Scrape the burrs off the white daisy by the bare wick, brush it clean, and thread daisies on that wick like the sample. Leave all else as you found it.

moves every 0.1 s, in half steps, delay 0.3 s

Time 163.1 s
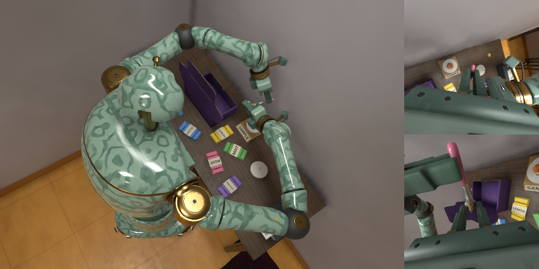C566 R562737388465548580546584470023e586711273 L583726387545584469497467406008e500703441

L515494506
L515494506
L507494504
hold
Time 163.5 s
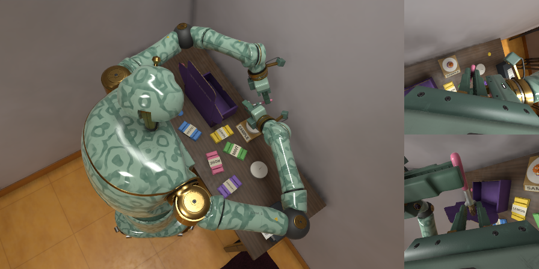C566 R562737389465548580546584470023e586711273 L582726387545584469497467406008e500703441

hold
hold
L515492504
L531486506
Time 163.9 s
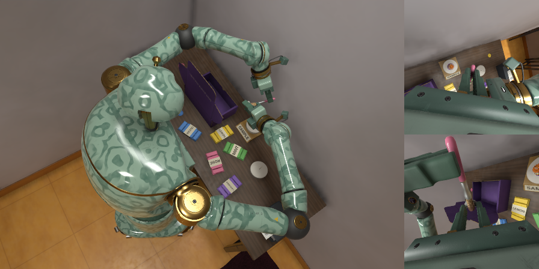C566 R562737388465548580546584470023e586711273 L584725388545584469497467406008e500703441

L536482505
L531484506
L517490505
hold
